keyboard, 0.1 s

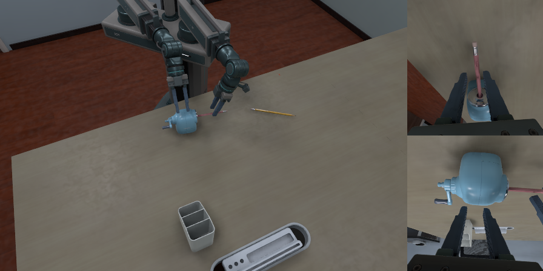R -83 837 734, 15 76 -63, 98 -2 21, 30. L 47 881 769, -32 95 -1, 22 6 -97, 30. Camera 958, 0 81 58, 100 0 0

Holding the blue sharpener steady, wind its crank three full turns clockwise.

R> a3 r1 s4 q4 L> a4 r2 j1
